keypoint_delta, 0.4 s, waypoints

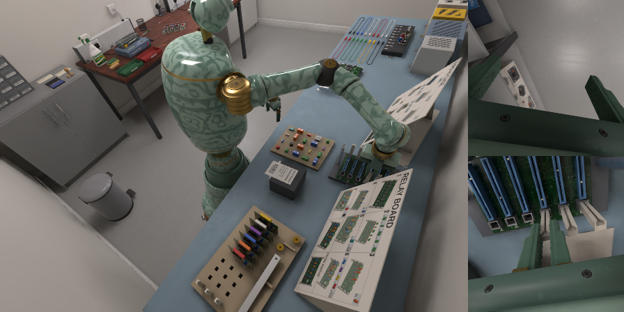R 397 781 500, 0 100 0, 83 0 -55, 11. L 96 991 1122, 0 100 0, -43 0 90, 110. Base. Camera 1697, -12 77 63, 99 15 0

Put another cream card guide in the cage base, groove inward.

R498501501494499505512499493 L500500500 B500500500
